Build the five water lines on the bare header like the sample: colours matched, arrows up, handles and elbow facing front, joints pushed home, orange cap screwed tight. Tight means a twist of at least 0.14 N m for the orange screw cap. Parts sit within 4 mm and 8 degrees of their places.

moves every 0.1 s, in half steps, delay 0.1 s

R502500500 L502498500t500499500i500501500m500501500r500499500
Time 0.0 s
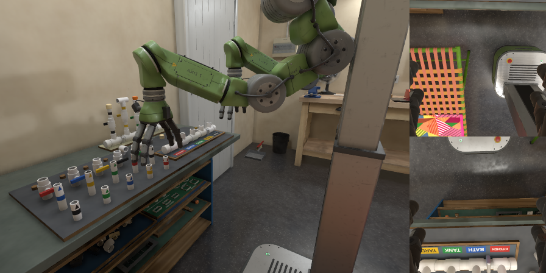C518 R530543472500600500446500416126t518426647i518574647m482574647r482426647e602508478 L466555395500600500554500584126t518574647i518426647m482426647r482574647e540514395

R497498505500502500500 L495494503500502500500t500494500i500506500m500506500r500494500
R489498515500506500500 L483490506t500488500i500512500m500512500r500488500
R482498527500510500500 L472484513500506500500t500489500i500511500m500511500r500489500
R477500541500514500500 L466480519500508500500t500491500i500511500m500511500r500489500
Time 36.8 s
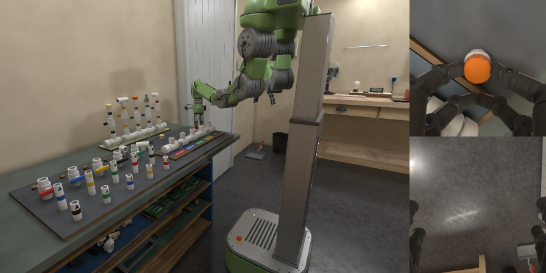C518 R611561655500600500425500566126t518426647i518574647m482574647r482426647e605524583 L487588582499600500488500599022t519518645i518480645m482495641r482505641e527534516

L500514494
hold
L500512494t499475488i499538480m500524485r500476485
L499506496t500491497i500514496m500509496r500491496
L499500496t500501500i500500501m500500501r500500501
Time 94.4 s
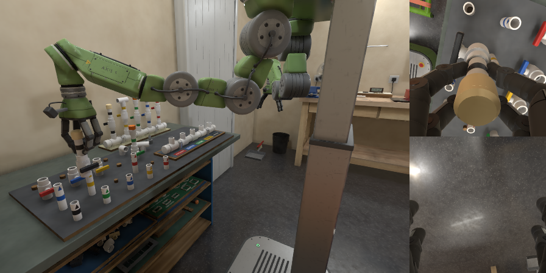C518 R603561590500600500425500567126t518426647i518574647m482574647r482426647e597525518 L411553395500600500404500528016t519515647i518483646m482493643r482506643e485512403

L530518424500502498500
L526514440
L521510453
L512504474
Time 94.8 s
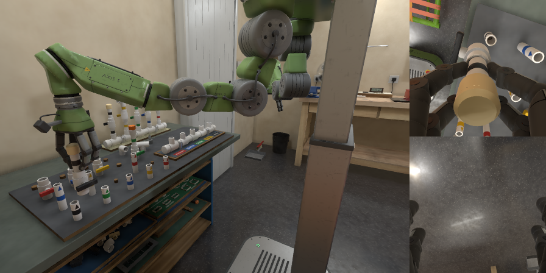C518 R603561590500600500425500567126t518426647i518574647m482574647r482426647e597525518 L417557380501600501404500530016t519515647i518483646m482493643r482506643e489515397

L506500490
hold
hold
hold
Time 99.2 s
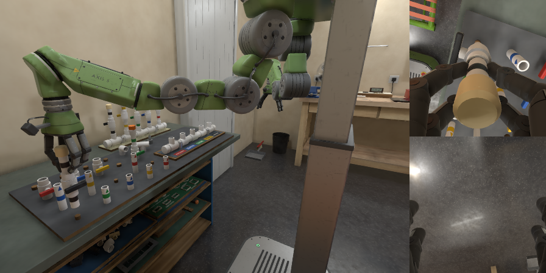C518 R603561590500600500426500567126t518426647i518574647m482574647r482426647e597525518 L410558380500600500404500528015t519515647i518484646m482493643r482506643e483514396

hold
hold
hold
B501499500
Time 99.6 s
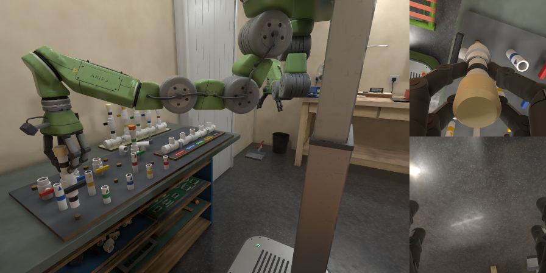C518 R603561590500600500425500567126t518426647i518574647m482574647r482426647e597525518 L409558380500600500404500528015t519515647i518484646m482493643r482506643e483514396

B505492500
B513480500
L503496505 B521468501
B524465501
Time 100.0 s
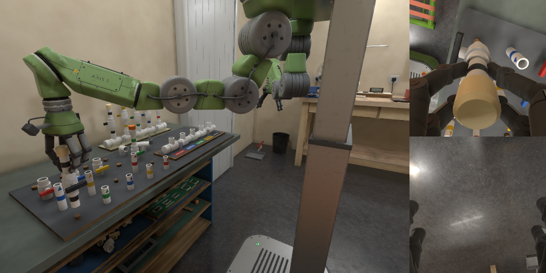C518 R603559592500600501425499567126t518426647i518574647m482574647r482426647e597525522 L409559382500600500404500528015t519515647i518484646m482493643r482506643e483514400

B520470500
B511484500
hold
hold
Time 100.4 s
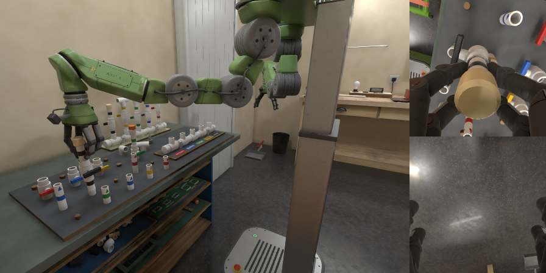C518 R602563612500600499425501567126t518426647i518574647m482574647r482426647e597525537 L409557401500600498404501528016t519515647i518484646m482493643r482506643e482514415

hold
hold
hold
hold
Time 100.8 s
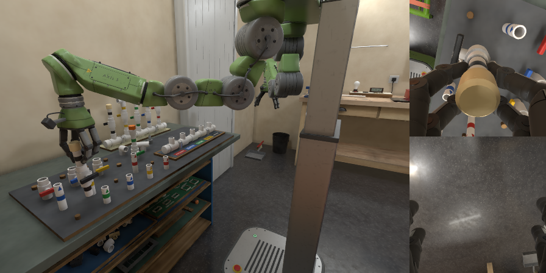C518 R602559606500600501425499567126t518426647i518574647m482574647r482426647e596525536 L409559394500600500404500527016t519515647i518484646m482493643r482506643e482514413

hold
hold
hold
hold
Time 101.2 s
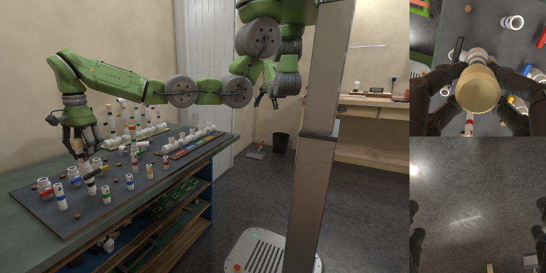C518 R602561609500600500425500567126t518426647i518574647m482574647r482426647e597525536 L409558398500600499404500528016t519515647i518484646m482493643r482506643e482514414

hold
Lt500491497i500516494
hold
hold
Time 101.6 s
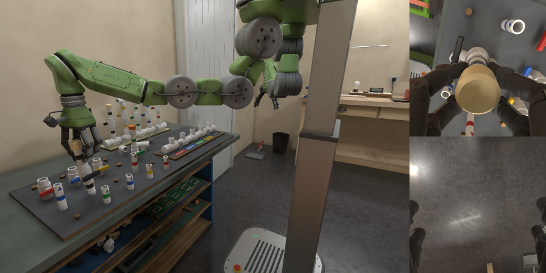C518 R602560608500600501425500567126t518426647i518574647m482574647r482426647e596525536 L409558397500600500404500528016t519515647i518484646m482493643r482506643e482514414

hold
hold
L502466501
L504434509
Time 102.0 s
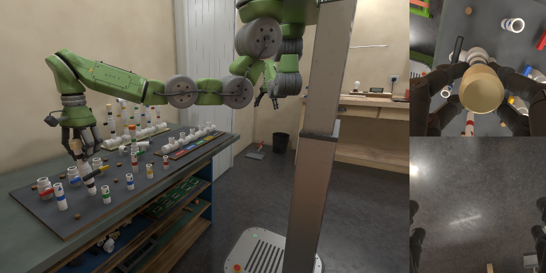C518 R602561608500600500425500567126t518426647i518574647m482574647r482426647e597525536 L409558397500600500404500528015t519516647i518484646m482493643r482506643e482514414

L513418536
L525428566
L534452592
L537478606
